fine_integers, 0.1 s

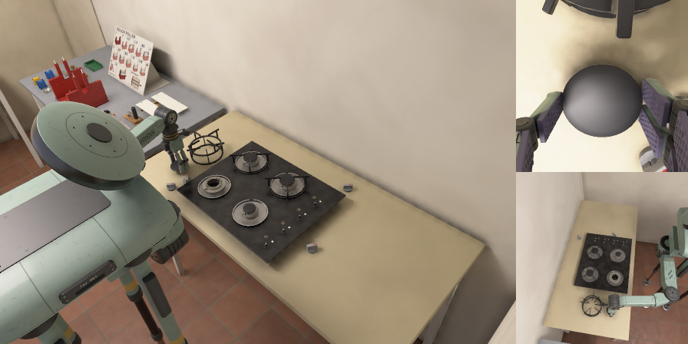R 559 461 859, -1 0 -100, 1 -100 0, 72. Base. Camera -51 -806 1972, 48 58 -66, 72 -69 -8
55888,46110,85854,-31392,-143,84,7200,0,0,0

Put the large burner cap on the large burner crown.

55942,43283,89724,-31394,-123,92,6194,12,9,1
